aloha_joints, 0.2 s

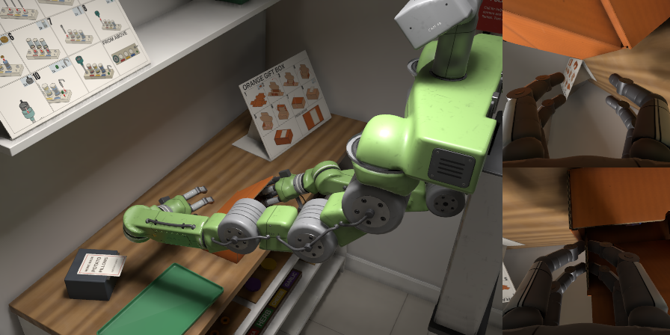R joints -14 -60 68 87 -8 -48 -50, 510 -152 966, 84 -3 -54, 7 100 5, 0, tips 19 -6 146, 18 8 146, -18 8 147, -18 -6 146. L joints 5 41 22 16 105 -115 -102, 630 12 993, -7 -93 -37, 60 26 -76, 62, tips 19 39 146, 18 -39 146, -18 -39 146, -18 39 146. Torso joints 770. Base. Camera -94 1002 1961, 40 -72 -57, -87 -48 0
[0.083, 0.707, 0.383, 0.282, 1.837, -2.009, -1.772, 0.49, 0.019, 0.039, 0.146, 0.018, -0.039, 0.146, -0.018, -0.039, 0.146, -0.018, 0.039, 0.146, -0.239, -1.039, 1.195, 1.510, -0.134, -0.835, -0.872, 0.00, 0.019, -0.006, 0.146, 0.018, 0.008, 0.146, -0.018, 0.008, 0.147, -0.018, -0.006, 0.146, 0.770, 0.000, 0.000, 0.000]

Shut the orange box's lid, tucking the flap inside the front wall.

[0.079, 0.719, 0.370, 0.279, 1.834, -2.002, -1.777, 0.49, 0.019, 0.039, 0.146, 0.018, -0.039, 0.146, -0.018, -0.039, 0.146, -0.018, 0.039, 0.146, -0.239, -1.040, 1.194, 1.511, -0.134, -0.834, -0.871, 0.00, 0.019, 0.003, 0.142, 0.018, -0.005, 0.140, -0.018, -0.005, 0.141, -0.018, 0.007, 0.140, 0.770, 0.000, 0.000, 0.000]
